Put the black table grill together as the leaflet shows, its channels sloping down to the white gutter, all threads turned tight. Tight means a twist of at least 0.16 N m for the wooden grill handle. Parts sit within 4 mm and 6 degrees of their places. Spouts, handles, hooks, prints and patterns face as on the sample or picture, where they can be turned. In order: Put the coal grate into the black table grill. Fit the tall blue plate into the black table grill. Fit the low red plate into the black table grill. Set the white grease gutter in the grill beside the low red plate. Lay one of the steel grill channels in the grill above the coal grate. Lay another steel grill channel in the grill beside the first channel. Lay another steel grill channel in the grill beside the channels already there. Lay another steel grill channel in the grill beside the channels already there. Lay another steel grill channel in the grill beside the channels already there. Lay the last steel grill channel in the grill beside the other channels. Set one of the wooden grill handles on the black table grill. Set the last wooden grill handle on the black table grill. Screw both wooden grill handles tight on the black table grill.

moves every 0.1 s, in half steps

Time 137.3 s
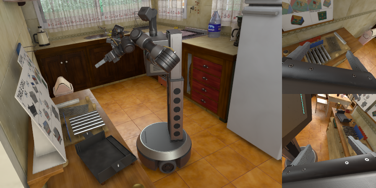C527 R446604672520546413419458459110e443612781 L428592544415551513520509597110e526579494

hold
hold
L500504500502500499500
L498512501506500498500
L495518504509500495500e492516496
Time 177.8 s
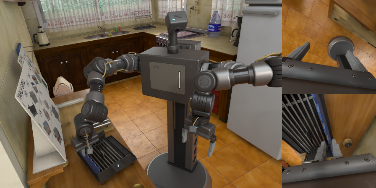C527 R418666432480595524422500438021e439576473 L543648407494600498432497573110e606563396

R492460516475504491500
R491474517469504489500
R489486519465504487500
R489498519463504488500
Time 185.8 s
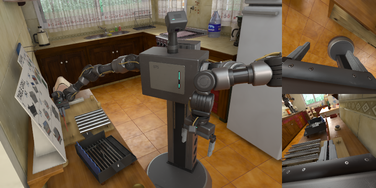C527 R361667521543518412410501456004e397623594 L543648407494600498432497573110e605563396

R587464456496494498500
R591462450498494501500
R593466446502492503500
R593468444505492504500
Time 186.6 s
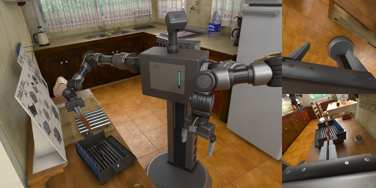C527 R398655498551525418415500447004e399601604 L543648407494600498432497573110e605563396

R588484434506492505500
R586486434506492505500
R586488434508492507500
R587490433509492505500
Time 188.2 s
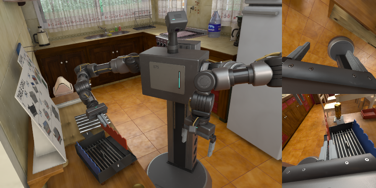C527 R441653465556545430422500438004e389615576 L543648407494600498432497573110e605563396

R502516496502500503500
R499516496504500502500
R502516496
R503516498
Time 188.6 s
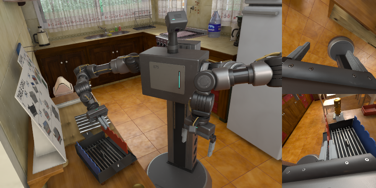C527 R441657464555548432422500437004e389616573 L543648407494600498432497573110e605563396

R503518498
R502518499
R500520500496500498500
R500524503494500495500
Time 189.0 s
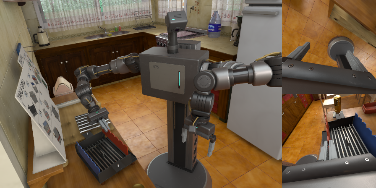C527 R441661464555547431422500438004e389619573 L543648407494600498432497573110e605563396

R500528503492500493500
R500534503
R500540503496500498500
R500540503
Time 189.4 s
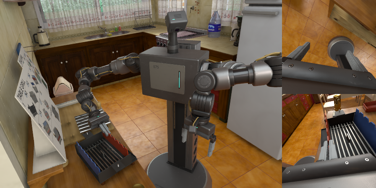C527 R441669465556543429422500438004e391623574 L543648407494600498432497573110e606563396

R501532502
R500522500500500500500
R500510500
hold
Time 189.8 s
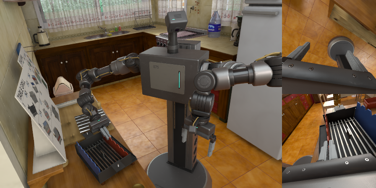C527 R441674465556544430422499438004e391625574 L543648407494600498432497573110e606563396

hold
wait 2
R500500503
hold
hold
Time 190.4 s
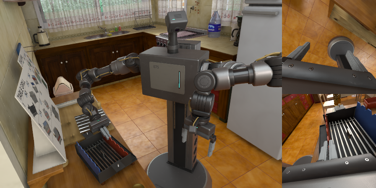C527 R440674465556544429422499438004e391625574 L543648407494600498432497573110e605563396

R501500502
hold
R500498500
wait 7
R500498500499500498516
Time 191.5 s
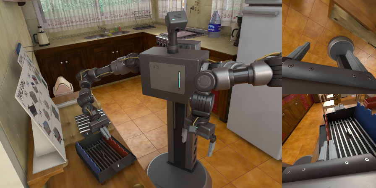C527 R440674465556544430422500438004e391625574 L543648407494600498432497573110e605563396

R500500500500500500500
hold
hold
hold
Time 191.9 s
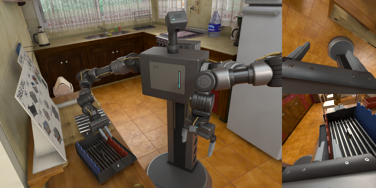C527 R440674465556544430422500438020e391625574 L543648407494600498432497573110e605563396

R501488502
R501470502500500500497
R496454505503500500500
R487444510504504502500
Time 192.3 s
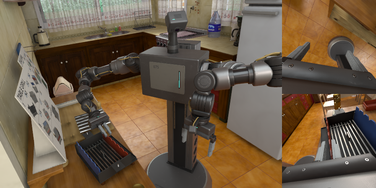C527 R440667466556545430422500438017e391622575 L543648407494600498432497573110e605563396

R467448526508512501500
R441464545513520500500
R423480557516526498500
R418496563518530497500
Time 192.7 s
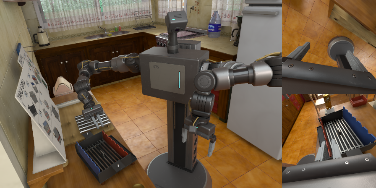C527 R427660475544551427413506451017e392612586 L543648407494600498432497573110e605563396

R415506563516530498500
R413510564517530499500
R416512565517530499500
R414514566518532497500
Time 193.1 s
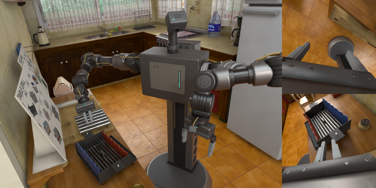C527 R409663489528560425404512473017e397602600 L543648407494600498432497573110e606563396

R414514566518532497500
R416514565517530499500
R417514566517530499500
R419512565516530498500
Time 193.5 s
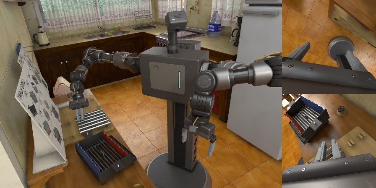C527 R391665503513569428401515497017e401595608 L543648407494600498432497573110e606563396

R430510557514526499500
R446508544512520499500
R468506524507512500500e505502506
hold
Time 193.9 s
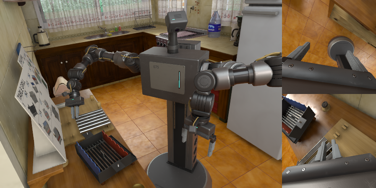C527 R381667511505573432402516510017e404592611 L543648407494600498432497573110e606563396

R497500500
hold
hold
B500500494
B500500479
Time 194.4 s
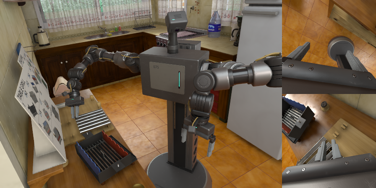C527 R381667513504574432402516512017e404593612 L542648407494600498433497574110e605563396

R500500503500502500500 L498500501 B500500461
R499500506 B500500450
L497498502 B500500450
B500500462
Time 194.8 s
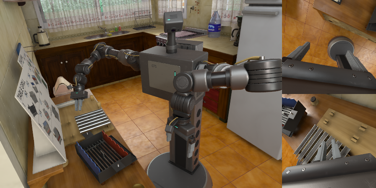C527 R379667537494574433405516526017e416592630 L523647409494600499444497583110e586563389

B500500480
hold
R502498493 L505502496
hold
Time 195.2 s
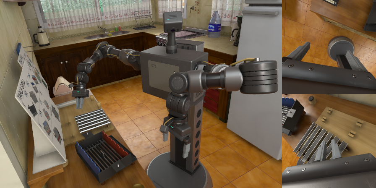C527 R380667539492574433405516528017e420593634 L522648409493600499445497584110e581563388

hold
hold
hold
hold
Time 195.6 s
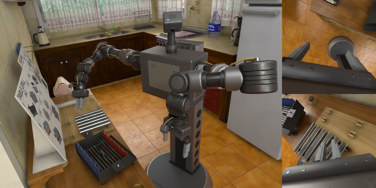C527 R380667539492574433405516528017e419593634 L522648409493600499445497584110e581563388

R481504522504508499500
R458512547510518497500
R439518572515526496500
R428520583516530495500
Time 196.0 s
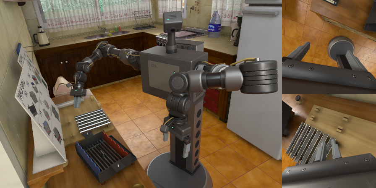C527 R370670550485579440411515542017e420591635 L522648409493600499445497584110e581563388

R421520591518534494500
R421520591518534494500
R424522591519534495500
R426522590519534495500
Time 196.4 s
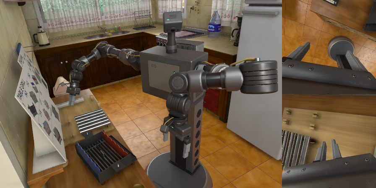C527 R354674570476586456424512564017e419592634 L522648409493600499445497584110e581563388

R424520591519534495500
R422520593519534495500
R423522590519532495500
R426524587519532495500
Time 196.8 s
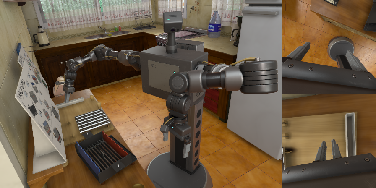C527 R337678589471592474442505581017e414597629 L522648409493600499445497584110e581563388

R441522571515526496500
R458516550510520497500
R480508526507510500500
hold
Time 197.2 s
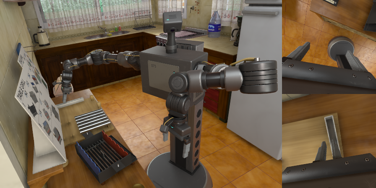C527 R330682598470594483452500588017e409603623 L521648409493600499445497584110e581563388

hold
R500500500
hold
R498510501
